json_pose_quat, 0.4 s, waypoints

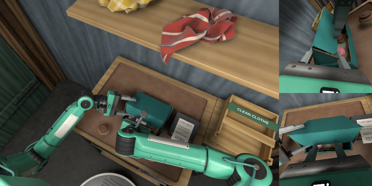R 502 18 146, 65 8 -75, 11 -99 0, 52. L 545 99 131, 48 -80 -37, -65 -3 -76, 70. Base. Camera 266 -96 901, 42 22 -88, 50 -87 1
{"right": {"position": [0.502, 0.018, 0.146], "rotation": [0.021, -0.935, -0.052, -0.350], "gripper": 0.052}, "left": {"position": [0.545, 0.099, 0.131], "rotation": [0.019, 0.450, -0.695, 0.560], "gripper": 0.070}, "base": [0.000, 0.000, 0.000]}

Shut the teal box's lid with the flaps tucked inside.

{"right": {"position": [0.493, 0.018, 0.148], "rotation": [0.021, -0.935, -0.053, -0.350]}, "left": {"rotation": [0.019, 0.449, -0.696, 0.560], "gripper": 0.067}}
